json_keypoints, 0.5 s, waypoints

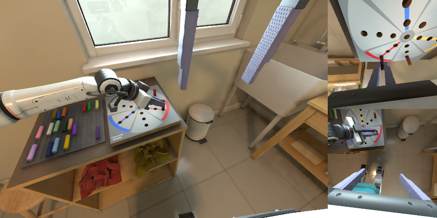R 342 -147 324, 0 0 -100, 0 -100 0, 128. L 559 -58 76, 35 -62 -70, 87 49 0, 13. Base. Camera 150 -12 450, 70 -10 -71, -15 -99 0
{"right": {"points": [342.5, -147.1, 444.0, 342.4, -73.1, 324.1, 342.5, -221.1, 324.0]}, "left": {"points": [517.1, 16.6, 160.5, 573.3, -49.5, 75.9, 544.2, -65.9, 76.0]}, "base": [0.0, 0.0, 0.000]}

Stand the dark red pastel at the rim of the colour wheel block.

{"left": {"points": [517.1, 16.5, 142.2, 578.1, -46.8, 57.6, 539.4, -68.7, 57.7]}, "base": [-0.1, 0.0, 0.000]}
